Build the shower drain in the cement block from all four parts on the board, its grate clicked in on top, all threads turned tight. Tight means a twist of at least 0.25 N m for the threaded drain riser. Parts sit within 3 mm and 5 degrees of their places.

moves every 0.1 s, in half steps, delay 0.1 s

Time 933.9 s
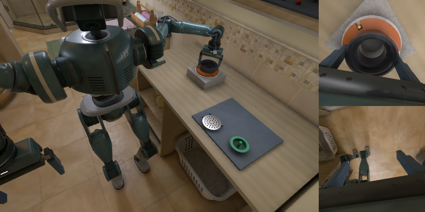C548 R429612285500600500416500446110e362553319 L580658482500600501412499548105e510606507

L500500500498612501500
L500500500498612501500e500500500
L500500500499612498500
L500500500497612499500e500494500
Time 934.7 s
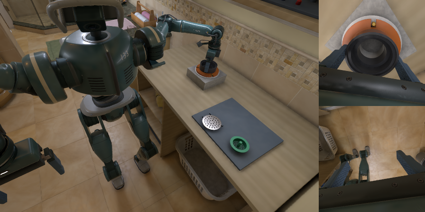C548 R429612285500600500416500446110e362553319 L580658482499600501551499586105e510603507

L499500498496610502500e500502500
L499500498496612502500
L499500498496612502500e498496501
L499500498498612501500e500500500
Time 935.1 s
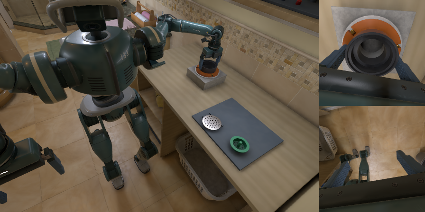C548 R429612285500600500416500446110e362553319 L580658482500600501597500524105e510603507

L499500498498612501500
L499500498498612501500e500500500
L499500498498612501500
L499500498498612501500e500500500
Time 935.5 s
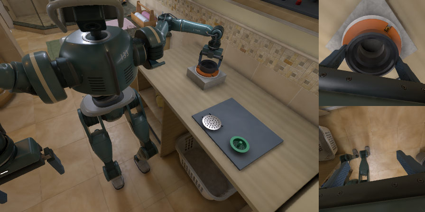C548 R429612285500600500416500446110e362553319 L580658482500600501585501447105e510602507

L499500498498612501500
L499500498498612501500e498500501
L499500498498600501500
L499500498498562501500
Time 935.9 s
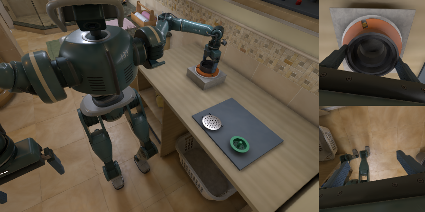C548 R429612285500600500416500446110e362553319 L580658482499600501521501402105e510601507

L499500498498524501500
hold
hold
L499500498497498499505
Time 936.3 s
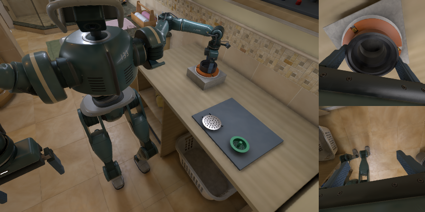C548 R429612285500600500416500446110e362553319 L580658482499600501492501400105e510601507

hold
hold
L501500502500500500500
L501500502500490500500
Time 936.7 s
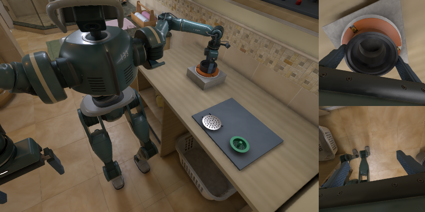C548 R429612285500600500416500446110e362553319 L580658482499600500493500400110e510601507

L500500500500452500500e502506499
L500500500501412502500
L500500500501392502500e500506500
L500500500502388499500
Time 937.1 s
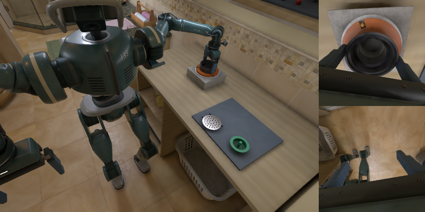C548 R429612285500600500416500446110e362553319 L580658482499600500534501406110e510602507

L498500501502388499500e500504500
L498500501501388502500
L500500500500388500500e502506499
L500498500500390500500
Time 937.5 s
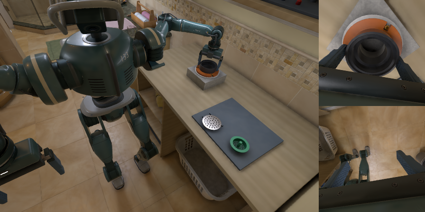C548 R429612285501600500416500446110e362554319 L580658482499600500591501459110e510602507

L500500500500388500500e502506499
L500500500503388501500e502508499
L500500500503388501500
L500502500500390500500e502502499
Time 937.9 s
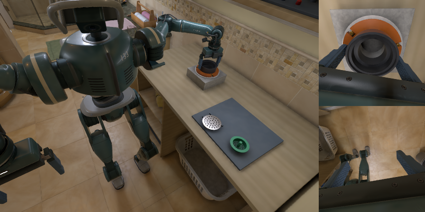C548 R429611285500600500416500446110e362554319 L580658482499600501593501537110e510603507

L500502500500388500500e500506500
L500498500502388499500e502506499
L500498500502390499500e502504499
L500500500500390500500e502504499
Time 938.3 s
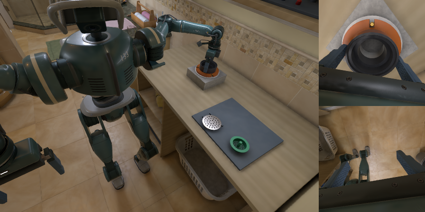C548 R429611285500600500416500446110e362554319 L580658482499600501538500592110e510604507

L500502500500388500500e502506499
L500500500500388500500e497508499
L500500500503388501500
L500500500503388501500e502506499
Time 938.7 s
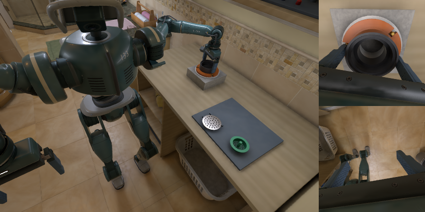C548 R429611285500600500416500446110e362553319 L580658482499600500461500592110e510605507

L500502500501390502500
L500500500500388500500e500508500
L500498500502388499500e502504499
L500500500502398499500
